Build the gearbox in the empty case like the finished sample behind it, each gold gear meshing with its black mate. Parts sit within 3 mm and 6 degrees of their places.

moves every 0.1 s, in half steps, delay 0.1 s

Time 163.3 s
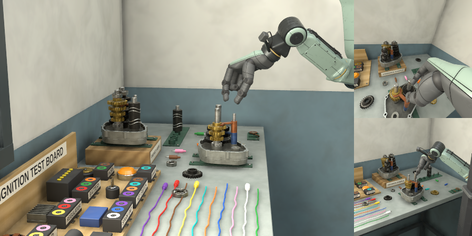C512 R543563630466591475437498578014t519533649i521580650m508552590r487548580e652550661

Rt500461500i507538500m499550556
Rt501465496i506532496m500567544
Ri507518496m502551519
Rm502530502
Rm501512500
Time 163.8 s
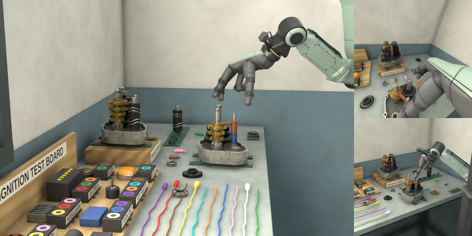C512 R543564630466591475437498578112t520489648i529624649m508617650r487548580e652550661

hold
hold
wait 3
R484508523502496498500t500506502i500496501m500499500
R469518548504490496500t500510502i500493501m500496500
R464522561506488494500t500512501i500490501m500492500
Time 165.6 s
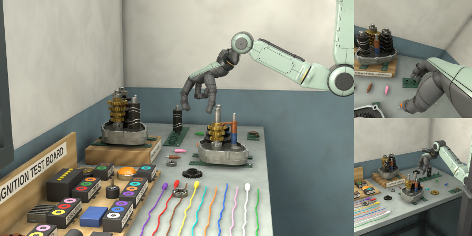C512 R516579671486597479416500555071t519511649i531601650m508601650r487549580e631553651

R425532573512482495500t500499500r500500501
R422532569512482497500t500500499m500501500r500500501
R418532564512482497500t500501500
R416530562512482497500t500501500
R418528558510484497500
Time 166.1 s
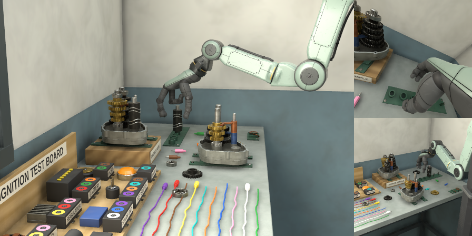C512 R496589691494599487408500539070t519512649i531600650m508600650r487548580e607549660

R419528554510484497500
R423526547510484499500
R431524543510486499500
R435522540510488499500
R440520536508488499500
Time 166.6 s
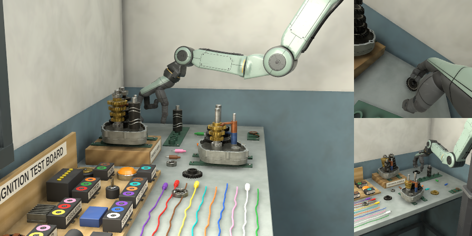C512 R475597705499600494403500524069t520512649i531600650m508600650r487548580e585538671

R448516532508488501500
R469510520
hold
R500500498
hold
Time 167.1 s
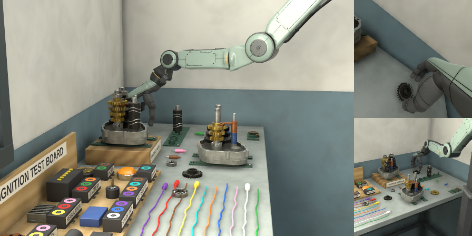C512 R464601713500600499401500517069t520512649i531600650m508600650r487548580e573529678

hold
R496512502
R494526502
R498532502
R500532500500502500500
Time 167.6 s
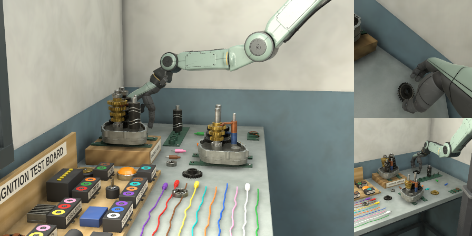C512 R464603713499600499401499517069t520512649i531600650m508600650r487548580e571527678

R500526500
R500518498
R500508500
hold
R500500500
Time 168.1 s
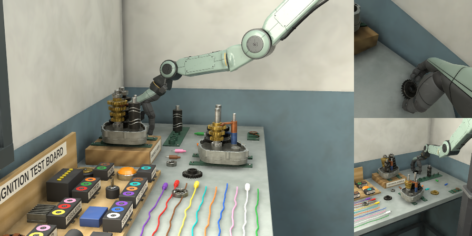C512 R464609713499600499402500518069t520512649i531600650m508600650r487548580e569526679

hold
Rt500501500i500499500m500498500
Rt500504500i500496500m500495500
Rm500495500
Rt500504500i500496500m500495500
Rt500499500i500495500m500495500
Rt500499500i500495500m500495500
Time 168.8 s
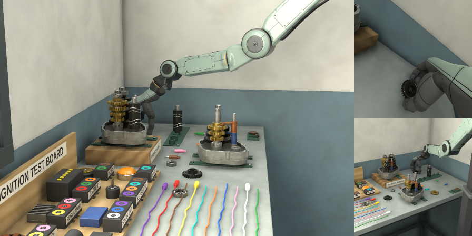C512 R464609713499600499402499518062t520515649i531597650m508595650r487548580e569526679

Ri500495500m500499500
Ri500494500
Rt500507500i500497500m500496499r500500499
Rt502528496i499488498m500486497r500500497
Rt504546488i498479495m499478493r500500496
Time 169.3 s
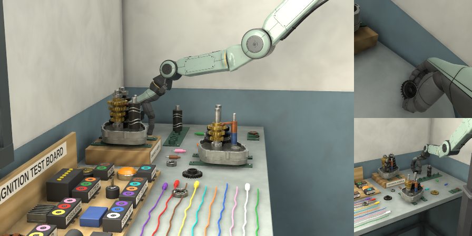C512 R464609713499600499402499518059t519513649i531591651m508593650r487548580e569526679

Rt504552484i497475493m499476491
Rt503541486i498483495m499479492r500500496
Rt504541486i498483495
Rt505542485m500478492r500500497
Rr500501497
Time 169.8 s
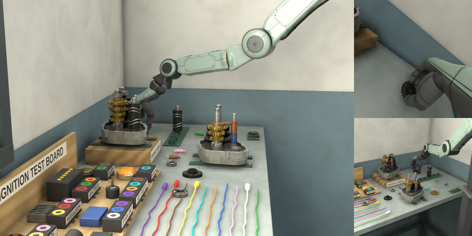C512 R463608713499600500402499518042t519525648i530583649m507589650r487548574e569526679

hold
Rr500501497
R502496500
R502478498r500501497
R504450496
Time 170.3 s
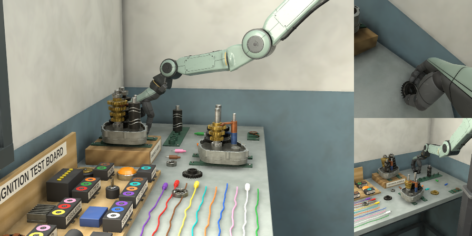C512 R464608713499600499402499518042t518525648i530583649m508589650r487550570e570526678

R509428491500498500500
R526432474r500502499
R541450455500496500500
R550464444
R554466436500494498500
